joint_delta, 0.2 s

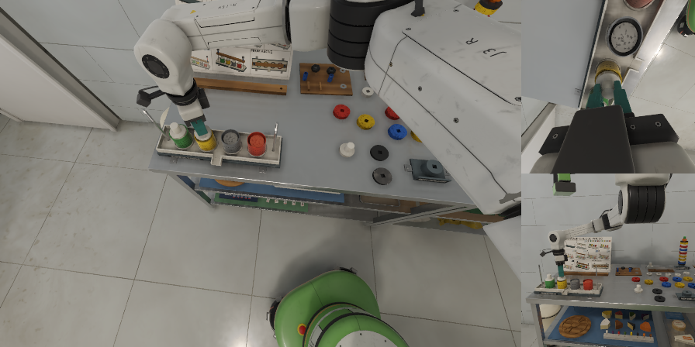R joints 17 81 -102 68 -94 76 -37, 863 199 115, 0 0 -100, -100 1 0, 23. Torso joints 488. Base. Head -24 69. Camera 493 172 583, 33 -15 -93, -41 -91 0

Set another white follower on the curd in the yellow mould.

R498495498495498496498492 B500500500
